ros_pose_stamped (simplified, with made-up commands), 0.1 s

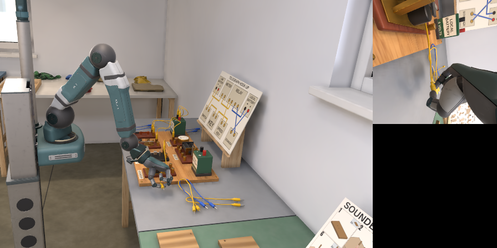R 425 -319 47, 1 -61 -79, 100 -2 3, 2, tips 18 34 107, 18 57 108, 7 45 63. Base. Camera 0 -1443 755, 39 86 -33, 92 -39 7
pose: {position: {x: 0.4251, y: -0.3194, z: 0.0467}, orientation: {x: 0.678, y: 0.661, z: -0.221, w: 0.234}}
gripper: {position: 0.0018}
thumb: {thumb_x: 0.0178, thumb_y: 0.0342, thumb_z: 0.1067}
index: {index_x: 0.0184, index_y: 0.0572, index_z: 0.1078}
middle: {middle_x: 0.0066, middle_y: 0.0449, middle_z: 0.0627}
base: {forward: 0.0000, left: 0.0000, turn_left: 0.000}

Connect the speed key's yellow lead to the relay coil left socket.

pose: {position: {x: 0.4270, y: -0.3169, z: 0.0511}, orientation: {x: 0.675, y: 0.664, z: -0.220, w: 0.235}}
gripper: {position: 0.0000}
thumb: {thumb_x: 0.0189, thumb_y: 0.0444, thumb_z: 0.1015}
index: {index_x: 0.0205, index_y: 0.0495, index_z: 0.1042}
middle: {middle_x: 0.0066, middle_y: 0.0441, middle_z: 0.0633}
base: {forward: 0.0001, left: 0.0000, turn_left: 0.000}
